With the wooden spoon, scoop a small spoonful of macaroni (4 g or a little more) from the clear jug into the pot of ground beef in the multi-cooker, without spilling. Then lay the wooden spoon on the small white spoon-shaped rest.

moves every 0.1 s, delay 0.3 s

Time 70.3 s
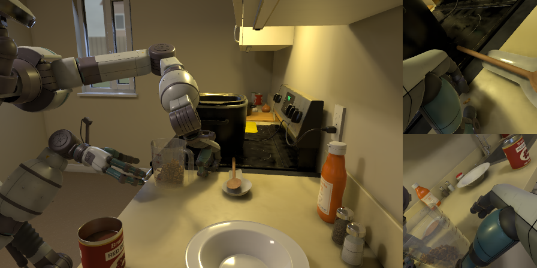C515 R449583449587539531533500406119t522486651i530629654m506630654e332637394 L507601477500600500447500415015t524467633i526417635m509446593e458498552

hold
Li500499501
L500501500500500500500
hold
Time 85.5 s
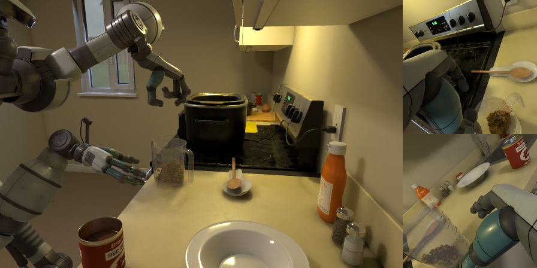C515 R449583449587539531533500406119t522486651i530629654m506630654e332637394 L474535459500600500417500444024t524472633i525411635m509445593e442461556

done
